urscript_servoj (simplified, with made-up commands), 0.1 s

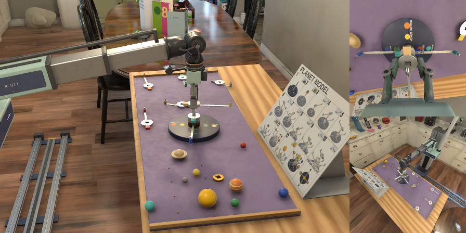R joints -2 97 167 184 -1 -98 -163, 852 32 128, -1 -1 -100, 25 97 -1, 47. Torso joints 612. Camera 594 -1371 819, 12 88 -47, 99 -14 -2
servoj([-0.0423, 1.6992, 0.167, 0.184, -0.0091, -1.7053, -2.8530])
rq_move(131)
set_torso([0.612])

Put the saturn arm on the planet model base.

servoj([-0.0423, 1.6573, 0.165, 0.182, -0.0092, -1.6622, -2.8524])
rq_move(157)
